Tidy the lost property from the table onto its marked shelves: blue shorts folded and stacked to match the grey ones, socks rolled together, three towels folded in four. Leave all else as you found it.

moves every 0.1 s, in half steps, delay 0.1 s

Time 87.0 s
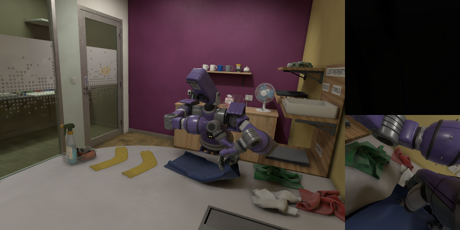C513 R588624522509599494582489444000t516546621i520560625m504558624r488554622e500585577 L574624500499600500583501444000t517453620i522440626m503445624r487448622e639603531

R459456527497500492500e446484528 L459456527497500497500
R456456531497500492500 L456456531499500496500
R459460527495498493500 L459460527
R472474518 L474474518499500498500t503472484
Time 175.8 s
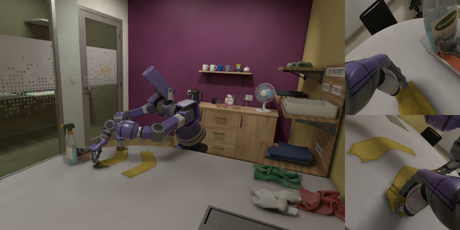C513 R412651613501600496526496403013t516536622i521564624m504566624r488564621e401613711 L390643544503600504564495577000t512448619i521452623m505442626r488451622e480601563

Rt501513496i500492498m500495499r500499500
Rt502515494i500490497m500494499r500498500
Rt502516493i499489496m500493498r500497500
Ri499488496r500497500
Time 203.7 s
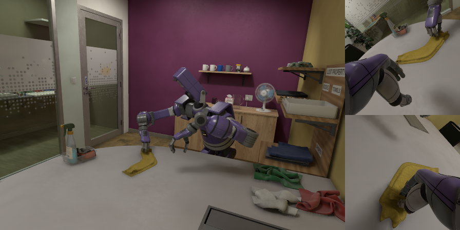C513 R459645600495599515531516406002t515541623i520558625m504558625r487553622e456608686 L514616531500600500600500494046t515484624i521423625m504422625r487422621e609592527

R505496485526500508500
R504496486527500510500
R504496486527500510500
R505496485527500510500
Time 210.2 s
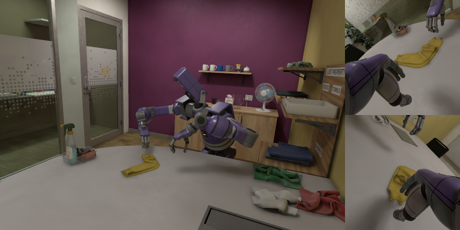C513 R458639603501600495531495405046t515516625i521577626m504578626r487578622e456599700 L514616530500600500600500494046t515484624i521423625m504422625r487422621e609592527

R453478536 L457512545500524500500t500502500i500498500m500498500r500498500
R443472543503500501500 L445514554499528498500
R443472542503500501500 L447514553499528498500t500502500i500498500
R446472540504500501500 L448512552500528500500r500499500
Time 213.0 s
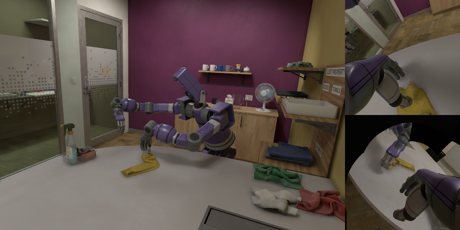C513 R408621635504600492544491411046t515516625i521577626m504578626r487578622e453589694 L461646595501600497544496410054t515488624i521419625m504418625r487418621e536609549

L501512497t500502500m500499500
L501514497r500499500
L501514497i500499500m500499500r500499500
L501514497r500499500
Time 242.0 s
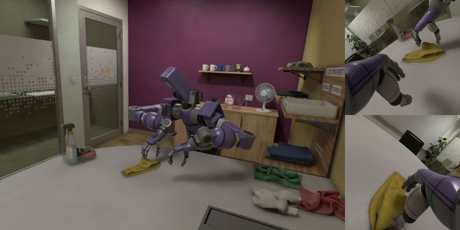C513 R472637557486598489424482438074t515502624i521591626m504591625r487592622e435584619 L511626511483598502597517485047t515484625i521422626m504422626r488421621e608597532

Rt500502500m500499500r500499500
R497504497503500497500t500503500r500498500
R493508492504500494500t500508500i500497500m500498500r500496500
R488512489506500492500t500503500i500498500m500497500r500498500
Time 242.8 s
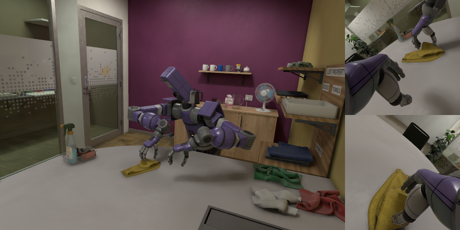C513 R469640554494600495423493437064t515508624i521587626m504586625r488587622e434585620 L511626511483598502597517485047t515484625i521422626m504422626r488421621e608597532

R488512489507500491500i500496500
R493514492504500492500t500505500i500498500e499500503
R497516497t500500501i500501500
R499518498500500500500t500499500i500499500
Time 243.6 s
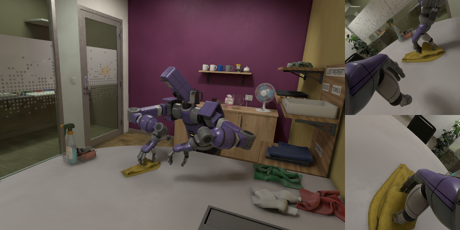C513 R468647552500600500423500437057t515511625i521583626m504583625r488583622e433588621 L511626511483598502597517485047t515484625i521422626m504422626r488421621e608597532

hold
hold
Rr500497500
Rt500509500i500495500m500497500r500494500
Rt501517498i500491499m500495499
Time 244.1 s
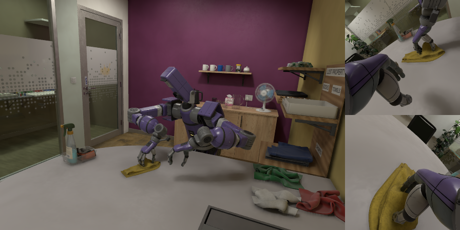C513 R468648552500600500423500436056t515511625i521583626m504583625r488582622e434589621 L511626511483598502597517485047t515484625i521422626m504422626r488421621e608597532

Rt501521497i500488499m500493499r500496500
Rt501517497i500490499m500492499r500495500
Rt500506499m500494500r500493500
Rm500496500r500494500
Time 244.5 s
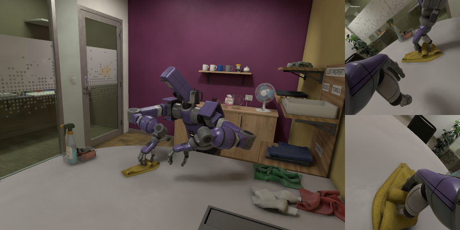C513 R468648552500600500423500436025t516532622i521570625m504574624r488575622e434589621 L511626511483598502597517485047t515484625i521422626m504422626r488421621e608597532

Rt500494501i500501500m500500501r500498500
Rt499489502i500505501m500503501r500503500
Rt499487502i500507501m500504501r500505500
Rt499490501
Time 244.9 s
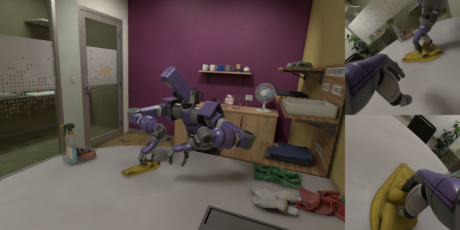C513 R468648552500600500423500437033t515525623i521572625m504574625r488573622e434589621 L511626511483598502597517485047t515484625i521422626m504422626r488421621e608597532

Rt500493501
Rt500495501
hold
Rt500502500i500499500m500499500r500497500
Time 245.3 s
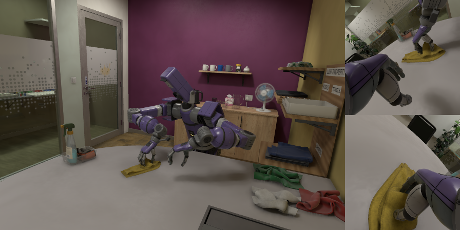C513 R468648552500600500423500436045t515516625i521576626m504576625r488576622e434589621 L511626511483598502597517485047t515484625i521422626m504422626r488421621e608597532

Rt501509499i500496500m500498500r500494500
R499500498t501514498i500493499m500497499
Rt501515497i500492498m500496499r500496500
Rt501513497i500492498m500495499r500496500
Rt500506499i500496500
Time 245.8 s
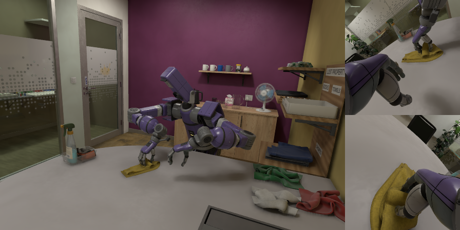C513 R467648552500600500423500436028t516528623i521569625m504573625r488570622e434589621 L511626511483598502597517485047t515484625i521422626m504422626r488421621e608597532

Rt500506499i500496500m500496500r500497500
Rt500505499i500496500m500496500r500497500
Rt500508498i500494499m500495500r500496500
Rt500505499r500496500
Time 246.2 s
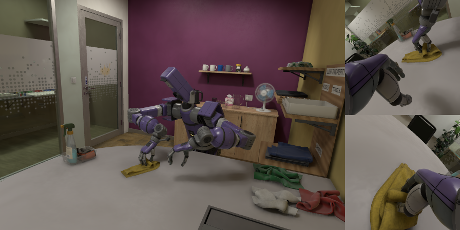C513 R467648552500600500423500436015t516536622i521564624m504568624r488567622e434589621 L511626511483598502597517485047t515484625i521422626m504422626r488421621e608597532

Rt500501500i500498500r500496500
Rt500498501r500497500
Rt500497501i500500501r500497500
Rt499497501
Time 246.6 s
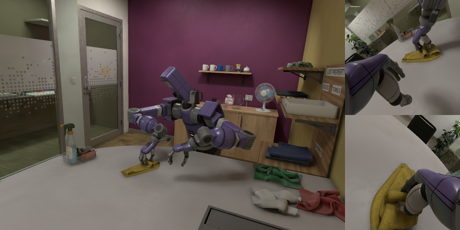C513 R467648552500600500423500436012t516536622i521562624m504564624r488562622e434589621 L511626511483598502597517485047t515484625i521422626m504422626r488421621e608597532

Rt499497501i500501500
Rm500500501r500499499
Rt500498501r500500499
Ri500500501r500503500
Rt500501500r500499500
Rt501509498i500495499m500497499
Rt501516495i500491497m500495498r500497500
Rt501515495i500491497m500495498r500498500
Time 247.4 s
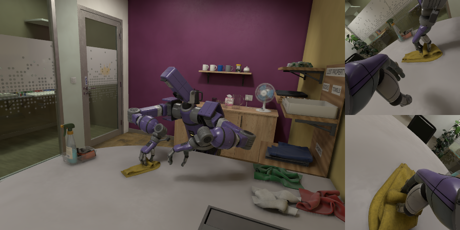C513 R467648552500600500423500436014t516534623i521562625m504564625r488560622e434589621 L511626511483598502597517485047t515484625i521422626m504422626r488421621e608597532

R497502499t501516494i499491497m500495498r500498500
Rt502518493i499489496m500495498
Rt503528486i499483493m500492497
R500500500m500492497r500498500
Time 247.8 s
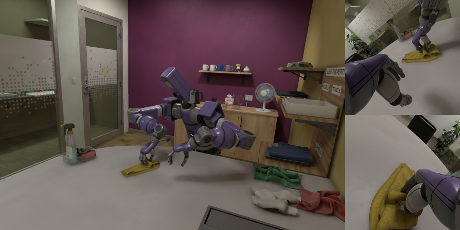C513 R467648552500600500423500436006t516539623i521560624m504561624r487559622e434589621 L511626511483598502597517485047t515484625i521422626m504422626r488421621e608597532

Rt503526487
Rt503525488i499484494
Rt503523489r500498499
R500498500t502522490i499486495m501493498
R501494502504500494500t502520491m501494498r500498500
R503486503511500488500t502519492i500487496
R503482503512500487500t502517493i500488496m500495498r500498500
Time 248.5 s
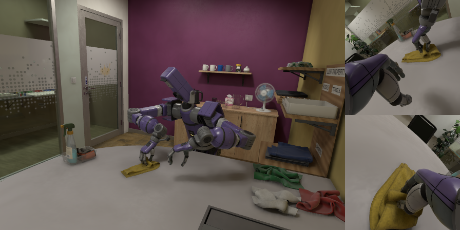C513 R467648552501600501423502436005t516539623i521560625m504559624r487557622e433589621 L511626511483598502597517485047t515484625i521422626m504422626r488421621e608597532

R505482502512500487500t501516494i499489497
R503482503512500485500t501516495i499490497m500495499
R503480503512500485500t501515495i499491497m500496499
R506486504515500482500t501514495r500498499
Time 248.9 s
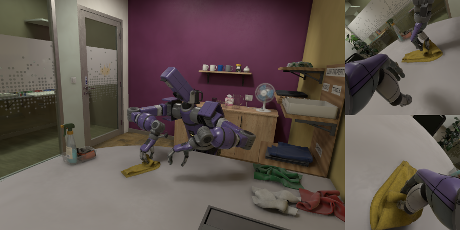C513 R469644553512599510424515437006t516538623i521559625m504559624r487556622e433587622 L511626511483598502597517485047t515484625i521422626m504422626r488421621e608597532

R510492505516500479500t501511496i500492498m500496499e501494497
R511494507518500479500t500509497i500494498m500497499
R509494507516500479500t500508498i500495499
R509496507516500479500t500506498i500496499m500498500r501498500
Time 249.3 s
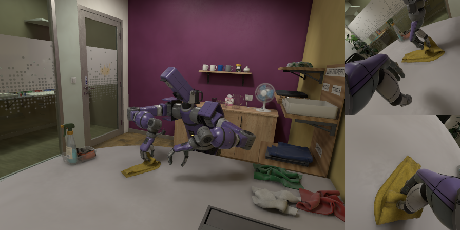C513 R471641555525594521427533440006t516537624i521559625m504558625r487555621e433586622 L511626511483598502597517485047t515484625i521422626m504422626r488421621e608597532

R508496506518500479500t500505498
R510496505519500481500t500504499i500497499m500499500
R511496507517500481500
R506498504511500488500t499503499i500498499
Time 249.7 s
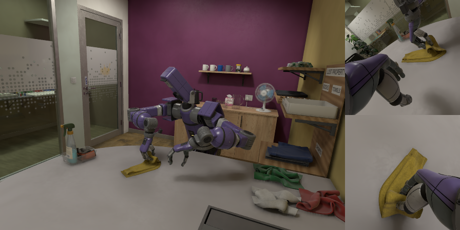C513 R474640556539586533434551446007t516536624i521559625m504558625r488554622e434588621 L511626511483598502597517485047t515484625i521422626m504422626r488421621e608597532

R503498501504500494500i500499500
Rt499503499
R500500500
hold
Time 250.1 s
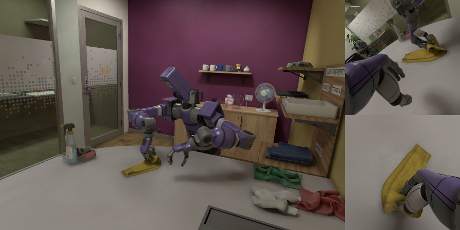C513 R475640557545582537437558448008t516535625i521559626m504558625r488554622e434589620 L511626511483598502597517485047t515484625i521422626m504422626r488421621e608597532

R498506501503500497500
R500514500506500492500
R500518500509500488500
R500520500511500488500t499503500
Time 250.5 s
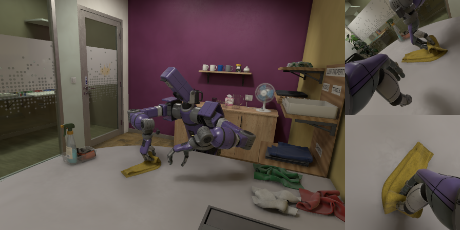C513 R475641557548579539439561450008t516535625i521559626m504558625r488554622e434590620 L511626511483598502597517485047t515484625i521422626m504422626r488421621e608597532

R497518499
R494514496500500500500
R491510493496500506500r500499500
R491508493494500508500r500498500
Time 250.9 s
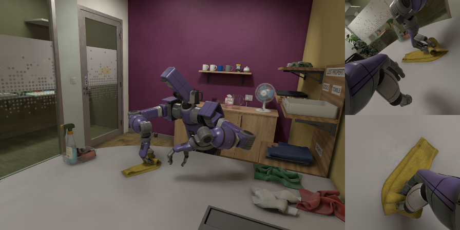C513 R474645557550576541441565452009t516535625i521559626m504558625r488554622e435592619 L511626511483598502597517485047t515484625i521422626m504422626r488421621e608597532

R490508491493500509500
R490510491492500507500
R492506494493500509500r500501500
R495502498489500512500t499502499r500503500e495488504
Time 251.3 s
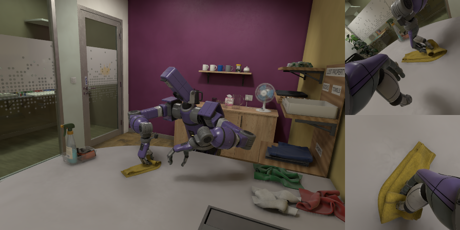C513 R472647555546581537438559448009t516535625i521559626m504558625r488552622e435592619 L511626511483598502597517485047t515484625i521422626m504422626r488421621e608597532

R497500497486500515500t499498499i500501500m500502500r500508500
R499498498486500515500t500500499i500500499m501500500r500505500
R499498498486502515500t500497499i500504499m500504500r500507500
R499498498486502515500t500499500i500501500m500501500r500502500
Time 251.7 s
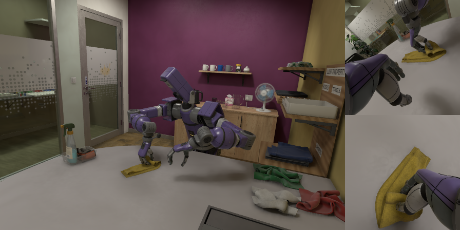C513 R471647554536588530432547444011t515533625i521560625m504560625r488559622e434590621 L511626511483598502597517485047t515484625i521422626m504422626r488421621e608597532

R500498500486500515500t500495500i500505500m500504500r500505500
R498500501488500515500t500498500i500501500m500501500r500502500
R497500499487500517500t500495499i500503500m500504500r500505500
R497498499487500517500t500499500i500500501m500501500r500501500
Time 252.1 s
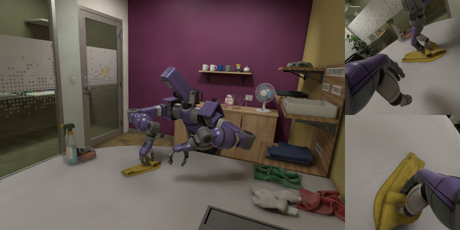C513 R470647554526594521427533440019t515529624i521564625m504563625r488563622e433589622 L511626511483598502597517485047t515484625i521422626m504422626r488421621e608597532

R499498498486500515500t500497500i500503500m500504500r500504500
R497500497486500515500t500500501i500501500m500501500r500501500
R494500496485500518500t500497500i500504500m500504500r500504500e501492497
R497502497485500518500t500501500i500501500m500501500r500500499
